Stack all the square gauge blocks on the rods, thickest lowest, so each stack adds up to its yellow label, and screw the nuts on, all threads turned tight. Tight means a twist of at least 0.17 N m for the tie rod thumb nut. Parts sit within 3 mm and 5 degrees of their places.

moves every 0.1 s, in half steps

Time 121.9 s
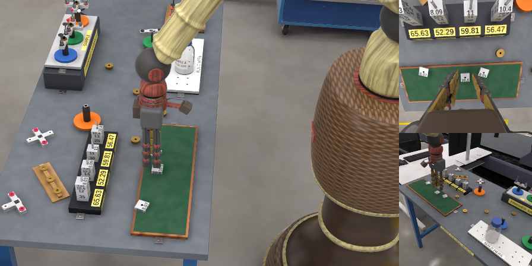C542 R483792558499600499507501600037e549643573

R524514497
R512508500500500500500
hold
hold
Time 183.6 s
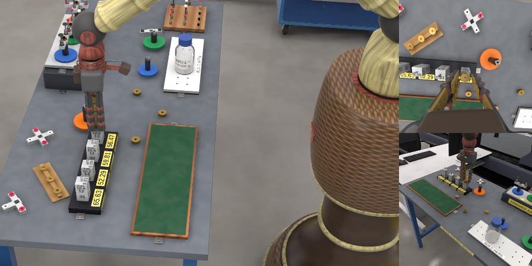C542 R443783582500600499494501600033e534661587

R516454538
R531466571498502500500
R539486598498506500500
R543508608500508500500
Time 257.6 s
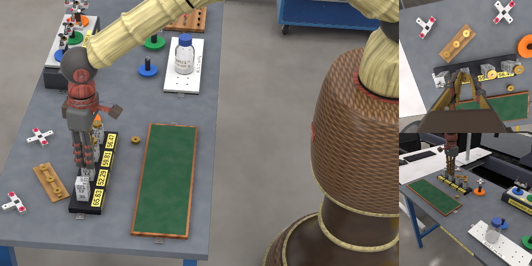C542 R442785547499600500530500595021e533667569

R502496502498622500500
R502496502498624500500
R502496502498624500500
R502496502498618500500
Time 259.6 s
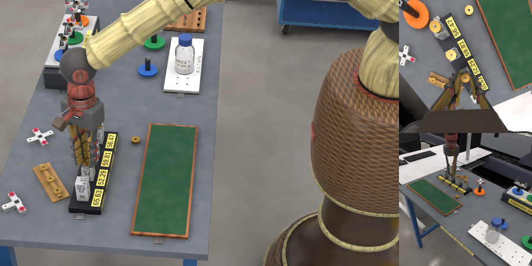C542 R442785547500600500587500450021e533667568

hold
R503496504500502500512
hold
hold
hold
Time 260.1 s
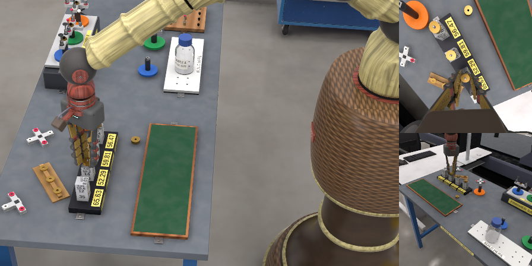C542 R442785547500600500586500450025e533667568

hold
hold
hold
hold
R502480502
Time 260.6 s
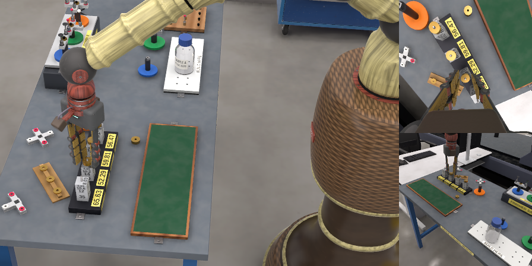C542 R442785547500600500586500449033e533667568

R507466503500498500500
R527454511498486502500
R551460522500470500500
R568478531500444500500
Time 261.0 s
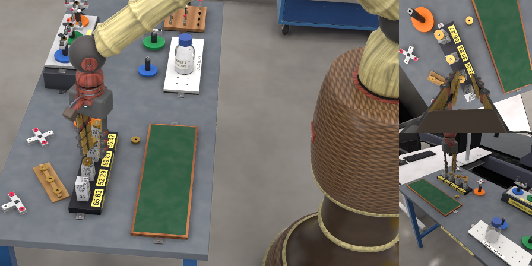C542 R448778550499600500592501462033e537658570

R574502534500420500500
R576520540500406500500
R568522545502402498500
R559522557502402498500
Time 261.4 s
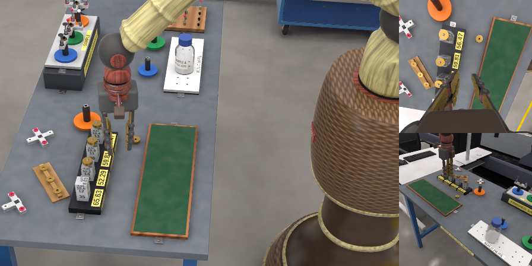C542 R462782558499600500597501526033e544649574

R547522568500404498500
R532522577500404500500
R520522580500404500500
R511522582502404500500
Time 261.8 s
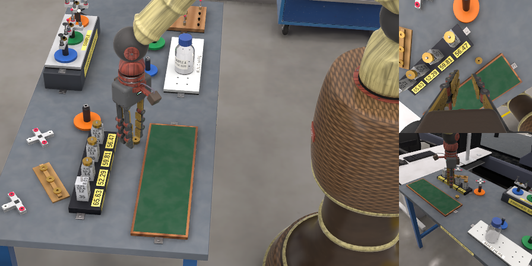C542 R468787573499600499560502580033e545647581

R506522578502406500500
R503526567502416500500
R504530548500432500500
R502526528500460500500
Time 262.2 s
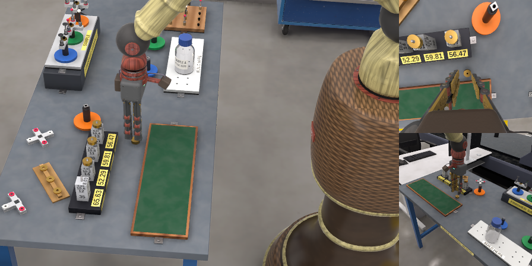C542 R468794585499600498510502600033e543650588

R503520514500484502500
R501508506
hold
hold
hold
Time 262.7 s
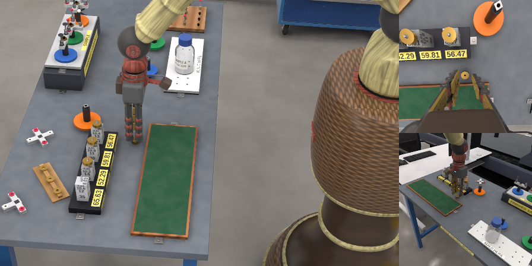C542 R468796586499600499507501600033e542652589

hold
R502506500
R502516500
R502522500500500498500
R502520502500500500481
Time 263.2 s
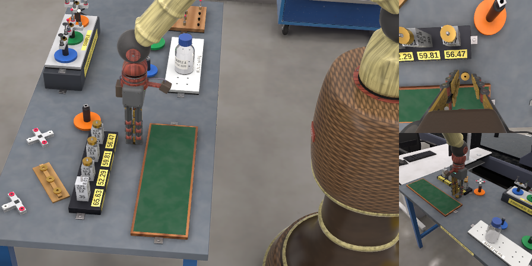C542 R468799586499600499507501600033e541654589

R502514502500500500500
R502506502
hold
hold
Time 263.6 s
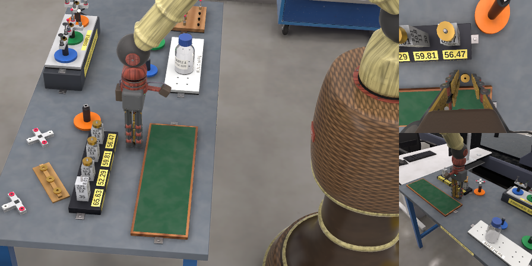C542 R468801586499600499507501600032e540656589

hold
hold
hold
hold
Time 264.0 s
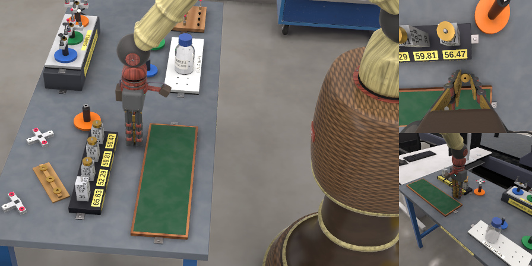C542 R468801586499600499507501600022e540656589

hold
R502482500500500500490
R499464496500498500500
R490448482500486500500
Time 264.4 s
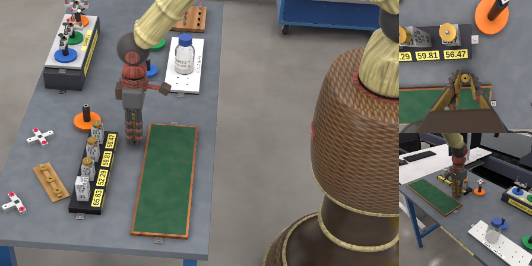C542 R468799585499600499506501600021e541654588

R485446464500470500500
R480454453500440500500
R475462450500416500500
R475468450500402500500
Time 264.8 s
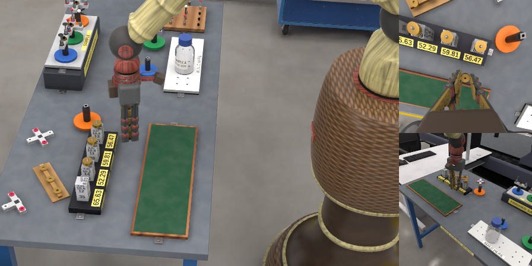C542 R464789577499600499469501595021e542651584

R475470450500400500500
R475470448498400500500
R475472446498400500500
R477474446498400500500
